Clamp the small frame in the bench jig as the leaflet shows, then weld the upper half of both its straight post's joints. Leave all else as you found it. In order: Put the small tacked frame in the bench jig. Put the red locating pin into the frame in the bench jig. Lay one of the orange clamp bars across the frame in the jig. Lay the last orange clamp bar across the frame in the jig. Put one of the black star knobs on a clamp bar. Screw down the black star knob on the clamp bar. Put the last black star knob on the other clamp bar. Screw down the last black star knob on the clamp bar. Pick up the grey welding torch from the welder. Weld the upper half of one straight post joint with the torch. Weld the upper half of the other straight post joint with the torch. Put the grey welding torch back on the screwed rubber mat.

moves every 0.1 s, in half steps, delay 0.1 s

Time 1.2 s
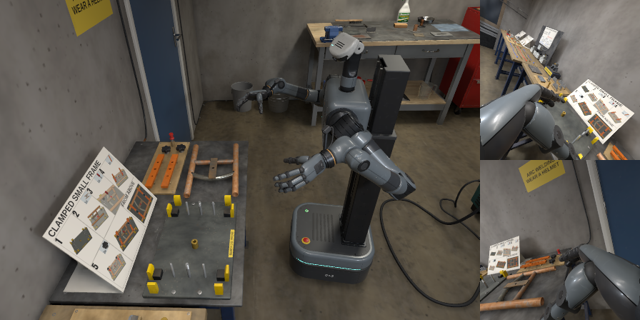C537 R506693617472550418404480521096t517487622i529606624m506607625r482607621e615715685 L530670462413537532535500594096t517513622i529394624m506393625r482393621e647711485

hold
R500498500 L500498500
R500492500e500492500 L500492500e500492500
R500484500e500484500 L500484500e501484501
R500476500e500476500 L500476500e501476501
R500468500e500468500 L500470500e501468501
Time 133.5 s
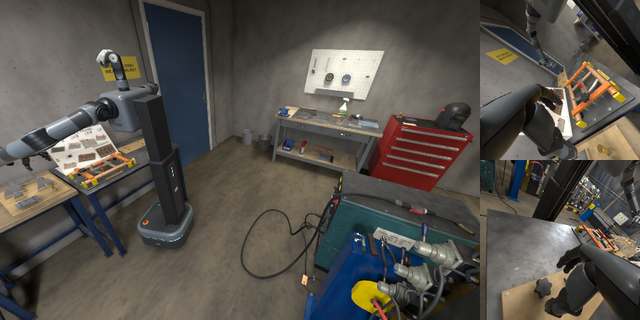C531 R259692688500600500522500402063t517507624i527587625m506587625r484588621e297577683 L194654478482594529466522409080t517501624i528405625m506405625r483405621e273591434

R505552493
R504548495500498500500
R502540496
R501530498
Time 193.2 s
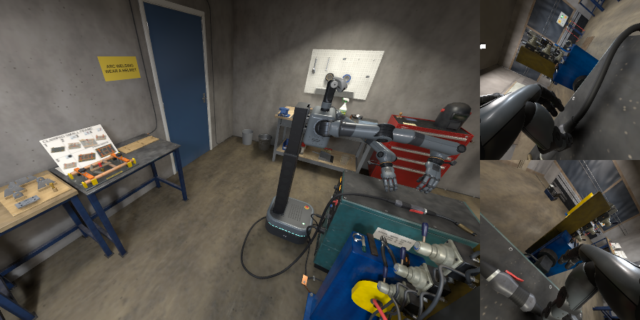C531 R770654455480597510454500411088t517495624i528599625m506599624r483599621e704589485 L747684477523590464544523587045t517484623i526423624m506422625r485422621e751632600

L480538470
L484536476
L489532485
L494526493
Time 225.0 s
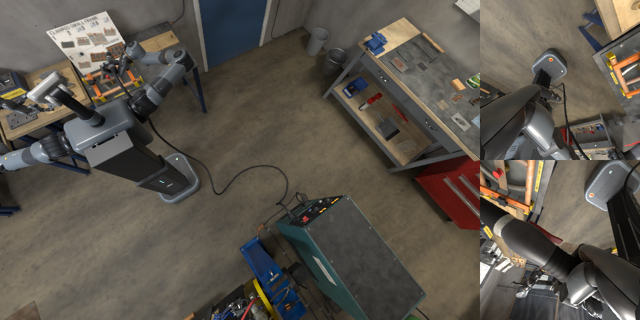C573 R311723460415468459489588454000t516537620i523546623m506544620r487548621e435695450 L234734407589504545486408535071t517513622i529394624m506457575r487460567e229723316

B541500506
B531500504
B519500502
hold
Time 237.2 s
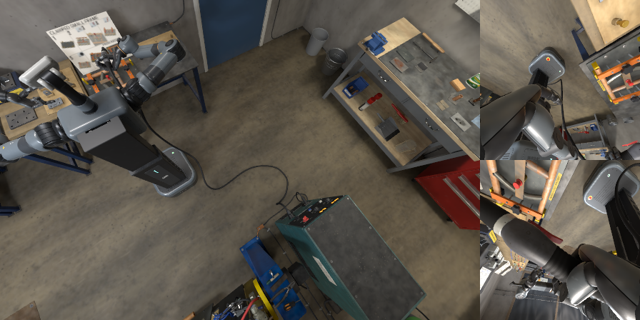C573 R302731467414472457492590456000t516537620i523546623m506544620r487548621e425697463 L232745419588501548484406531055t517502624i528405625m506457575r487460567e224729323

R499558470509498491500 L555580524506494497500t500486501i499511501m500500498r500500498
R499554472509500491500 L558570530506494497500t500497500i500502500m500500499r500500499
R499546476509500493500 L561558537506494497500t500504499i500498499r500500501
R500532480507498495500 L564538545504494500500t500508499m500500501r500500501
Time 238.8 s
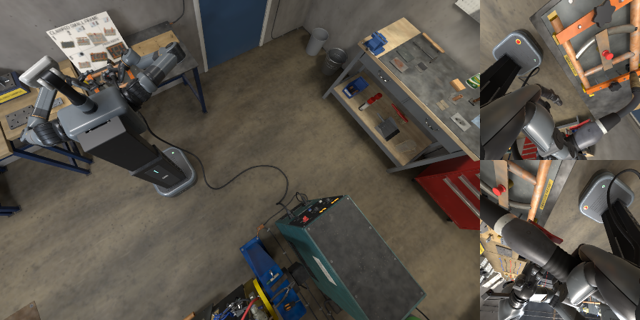C573 R301748460414479454498592462000t516537621i523546623m506544620r487548621e424702465 L287756467579501561483405525054t517502623i528406625m506457575r487460567e231746358

L531492529500498502500
L516494514500498502500
hold
hold
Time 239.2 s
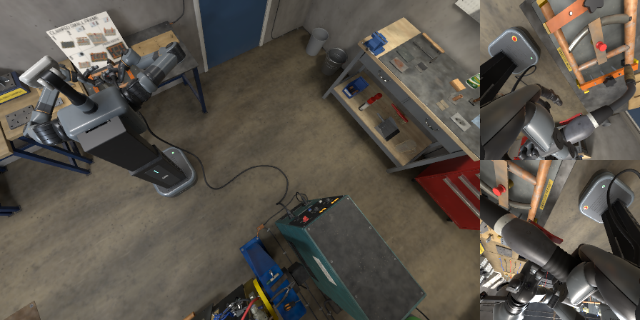C573 R301748460414479454498592462000t516537621i523546623m506544620r487548621e424702465 L291755471579502562484404525054t517502623i528406625m506457575r487460567e232745363

hold
Rt503523491
hold
R502496500
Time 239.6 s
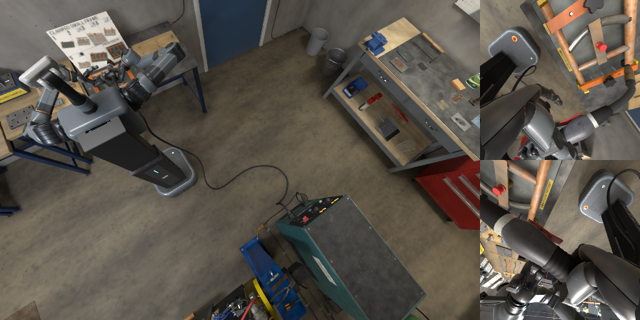C573 R301748460414479454498592462000t516537620i523546623m506544620r487548621e424702465 L291755471579502562484404525054t517502623i528406625m506457575r487460567e232745363

hold
hold
hold
R500500500 L506502503t500498500i500502500
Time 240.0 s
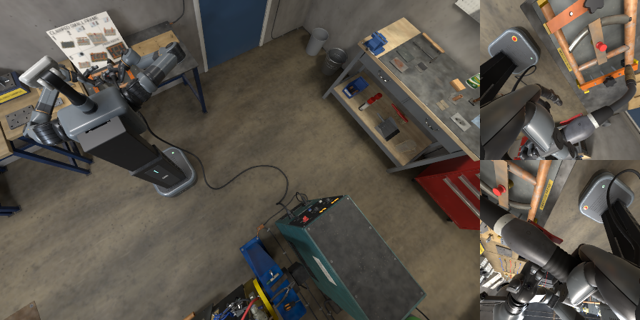C573 R301748460414479454498592462000t516537620i523546623m506544620r487548621e424702465 L291755471579502562484404525054t517502623i528406625m506457575r487460567e232745363

R500506502 L511508509
R503512506502498500500 L518516516t500487501i499512501m500500499r500500499
R503516510502496500500e491502507 L523522526t500497500i500503500m500499500r500500501
R503520512e489506507 L528526531500502500500t500491500i499509500r500500499e522512532
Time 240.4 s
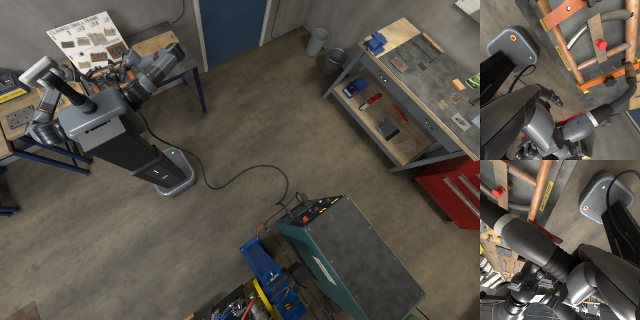C573 R302751461414479453498592462000t516537620i523546623m506544620r487548621e422703466 L295758475579502562483404525042t517494624i527414625m506456574r487460566e234746366

R503522512504496500500e491508507 L530530533t500502500i500498500m500500501r500500501
R503520510502496500500e491512505 L528528531t500502500i500498500
R501516510502496500500e489510505 L523520528
R500512504e493506505 L518516518500498500500
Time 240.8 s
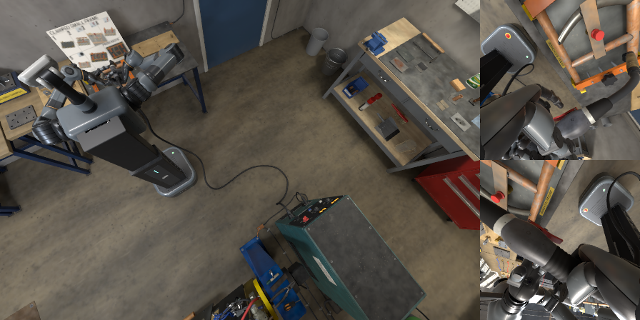C573 R302756464416478451499592461000t516537620i523546623m506544620r487548621e420706467 L301764482580502561484405525044t517495624i527412625m506456575r487460567e239749373

R500504504e494500503 L512508513r500500499e505500509
Re498498502 L509504507e505502507
L506500503500498500500
hold
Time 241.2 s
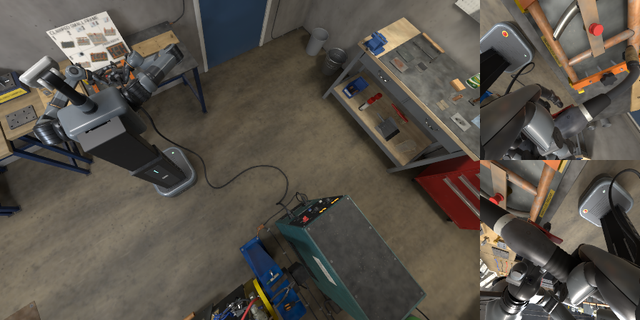C573 R302757465416478450499592461000t516537620i523546623m506544620r487548621e420707467 L303766485579502562483405525045t517495624i527412625m506456575r487460566e240749376

R500496498
hold
hold
Li500501500
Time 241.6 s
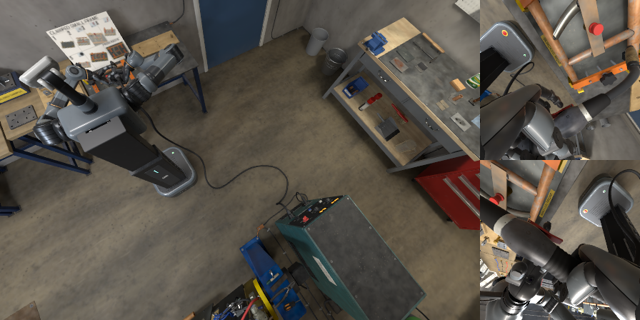C573 R302757465416478450499592461000t516537620i523546623m506544620r487548621e420706467 L303766484579502562483405525045t517495624i527412625m506456575r487460566e240749376

Lt500497500i499504500
hold
Lt500497500i499505500
Lt500497500i499505500
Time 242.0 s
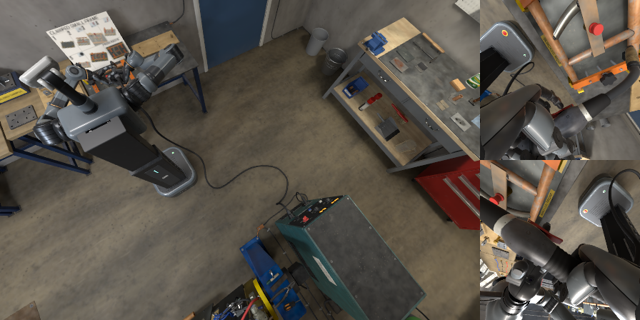C573 R302757465416478450499592461000t516537620i523546623m506544620r487548621e420706467 L303766484579502562483405525040t517493624i527416625m506456575r487460566e240749376

Li499505500
Lt500498500i499505500
Lt500498500i499505500
Lt500497500i499505500
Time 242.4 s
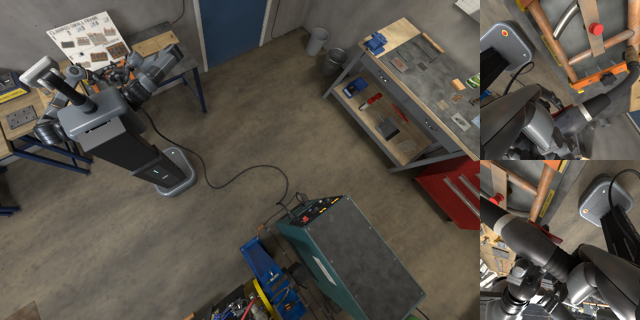C573 R302757465416478450499592461000t516537620i523546623m506544620r487548621e420706467 L303766484579502562483405525034t517490624i526422625m506456575r487460566e240749375

Lt500497500i500501500
Lt500496500i500499500
Lt500498500i500504499m500500499
Lt500497500i499507499m500500497r500500498
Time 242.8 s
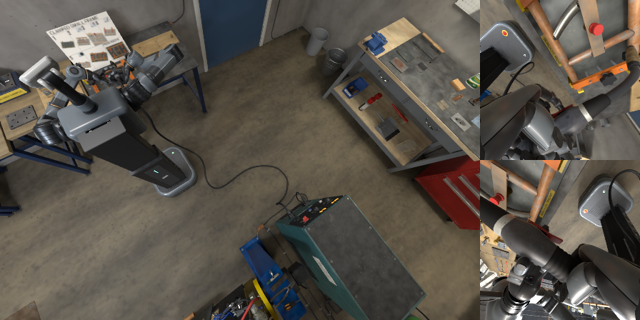C573 R302757465416478450499592461000t516537620i523546623m506544620r487548621e420706467 L303766484579502562483405525032t517488624i526423625m506456575r487460566e240749375

Lr500500497
Lm500500497r500500497
Lm500500497r500500497
Lt501496500m500500497
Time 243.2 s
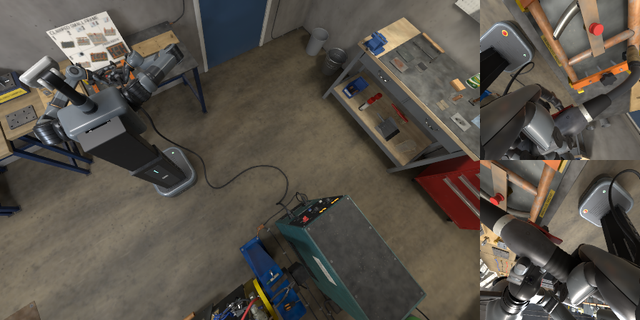C573 R302757465416478450499592462000t516537620i523546623m506544620r487548621e420706467 L303766484579502562483405525032t517488624i526425625m506456571r487460563e241749375

Lm500500497r500499498
R500498498 L500500498
R498500498 L498502498
R496504498 L496504498
R494506497 L494508499
